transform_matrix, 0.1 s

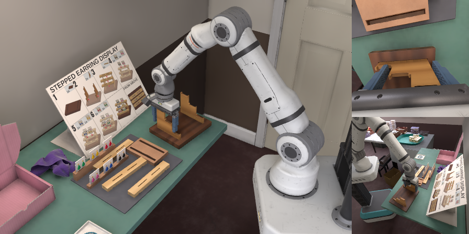R 488 -323 62, 0 0 -100, 77 -64 0, 92. Base. Camera 387 1021 1111, 3 -80 -60, -100 -4 -1
matrix: 0.638 0.770 0.000 0.488 0.770 -0.638 0.001 -0.323 0.001 -0.001 -1.000 0.062; gripper: 0.092
base: 0.000 0.000 0.000

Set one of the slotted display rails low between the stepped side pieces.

matrix: 0.638 0.770 0.001 0.488 0.770 -0.638 0.001 -0.323 0.001 0.000 -1.000 0.072
